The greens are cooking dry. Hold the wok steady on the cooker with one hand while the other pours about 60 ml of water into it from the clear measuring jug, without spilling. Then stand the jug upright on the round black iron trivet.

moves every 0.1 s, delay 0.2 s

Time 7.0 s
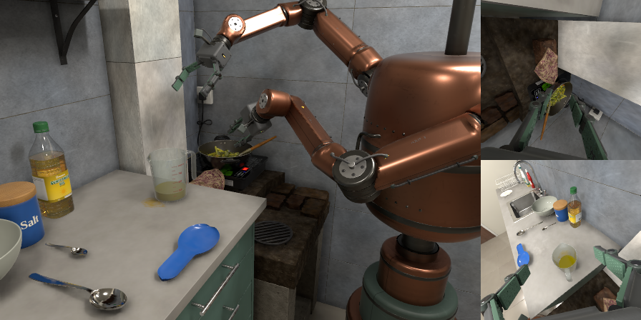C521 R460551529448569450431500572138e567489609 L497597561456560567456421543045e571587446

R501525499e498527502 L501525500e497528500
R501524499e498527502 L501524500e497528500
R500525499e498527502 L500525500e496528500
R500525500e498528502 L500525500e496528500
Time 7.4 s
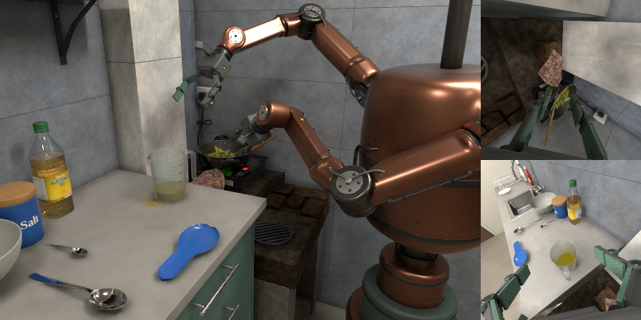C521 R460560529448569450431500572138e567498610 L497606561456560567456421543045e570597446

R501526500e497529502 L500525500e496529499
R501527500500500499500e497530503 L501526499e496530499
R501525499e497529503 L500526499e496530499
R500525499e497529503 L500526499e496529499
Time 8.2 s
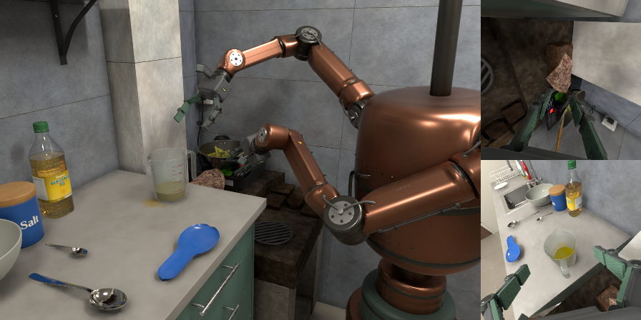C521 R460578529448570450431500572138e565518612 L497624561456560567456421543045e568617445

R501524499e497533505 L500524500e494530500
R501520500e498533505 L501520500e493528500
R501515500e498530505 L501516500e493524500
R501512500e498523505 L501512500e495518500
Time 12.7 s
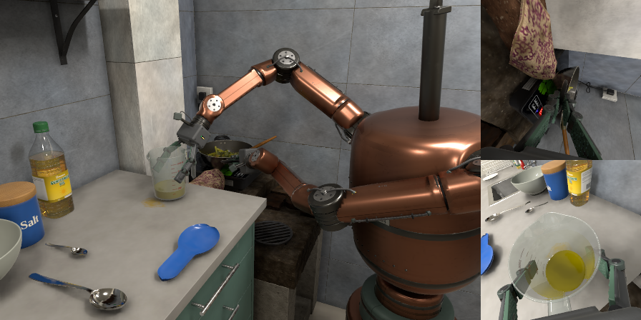C521 R443611513448570450431500572111e544537595 L493636601457533584492406533009e563619466

hold
hold
hold
hold
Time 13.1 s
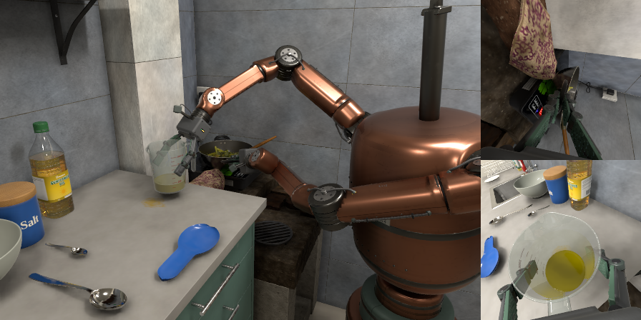C521 R443606513448570450431500572111e545535595 L493636601457533584492406533009e563619466

hold
R501499499
hold
R501498499
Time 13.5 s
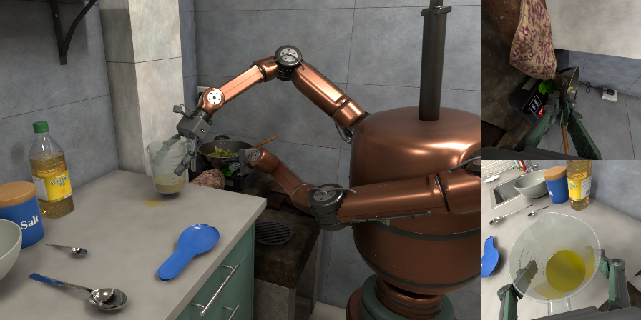C521 R443606513448570450431500572111e545535595 L493636601457533584492406533009e563619466

hold
hold
R503494508500499500500
R505490517500497500500
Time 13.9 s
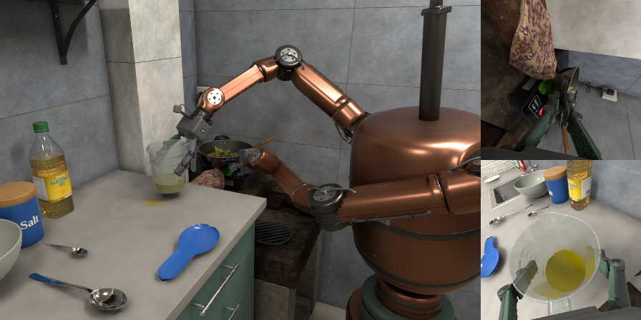C521 R443606512448570450431500572111e545535595 L493636601457533584492406533009e563619466

R509485530500494500500
R511483540500491500500
R514483551500488500500
R516484559500487500500
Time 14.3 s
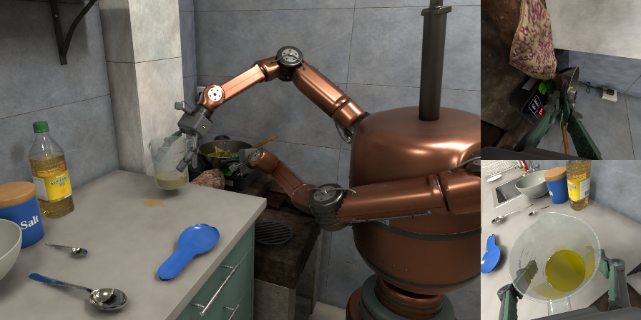C521 R444604517450570449429500570111e548536600 L493636601457533584492406533009e563619466

R517487565500486500500
R518489567500486500500
R518493567500486500500
R518495567500487500500
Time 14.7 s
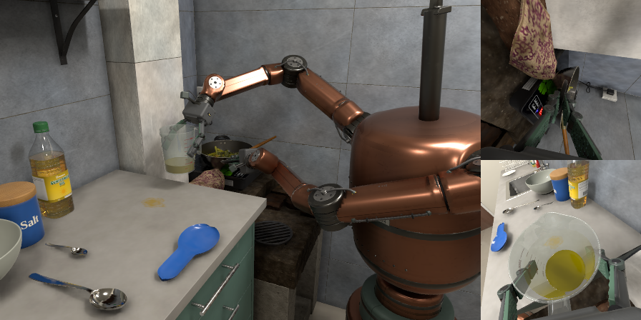C521 R449599536458570442419500559111e555546614 L493636601457533584492406533009e563619466

R518497568502488499500
R518499568503489498500
R518500568506490496500
R519501568509491495500
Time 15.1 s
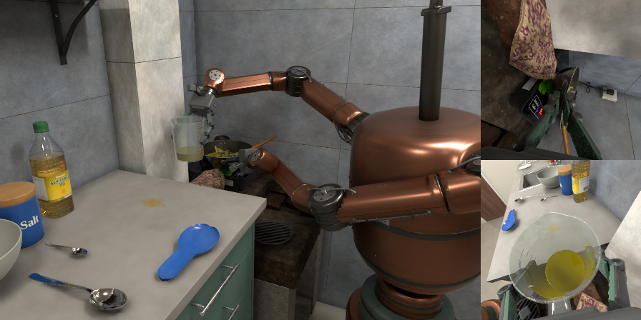C521 R455597559467570436411500546111e561556624 L493636601457533584492406533009e563619466

R519502568512493494500
R519503567513495494500
R519505567515497493500
R518505567516498493500
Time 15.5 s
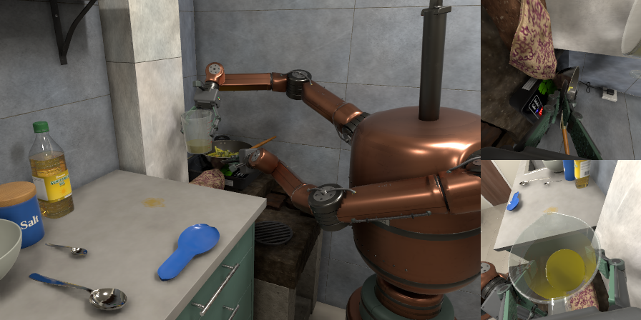C521 R461598583477576439407501536111e562559626 L493636601457533584492406533009e563619466

R518506566517500492500
R518507566518500492500
R519508565519501491500
R518508563520500491500
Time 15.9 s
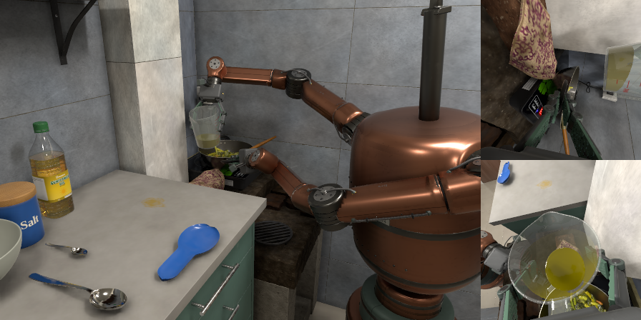C521 R467600606485587453406502533111e562558624 L493636601457533584492406533009e563619466

R518509561521501491500
R518510559522501491500
R517511557522501491500e492493491
R517512553522501490500e491494491
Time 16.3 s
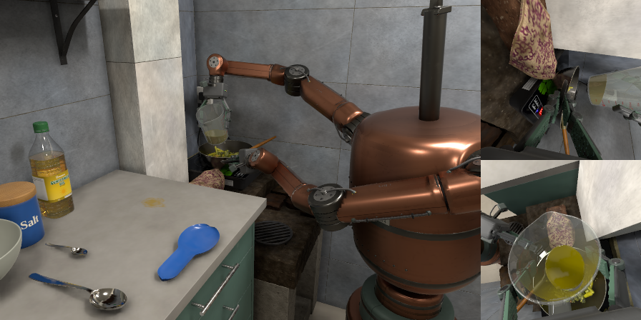C521 R473603627494596473406504535111e559554621 L493636601457533584492406533009e563619466

R515513546521501490500
R513512539520501491500
R511511529518501492500
R509510521515501493500
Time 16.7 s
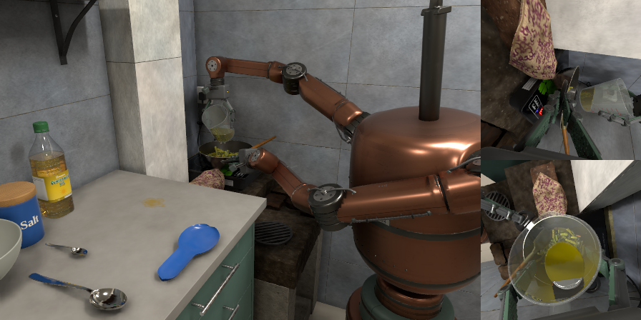C521 R478608646504600497407505537111e557552619 L493636601457533584492406533009e563619466

R507509512511502495500
R505507506509502496500
R503504502
hold
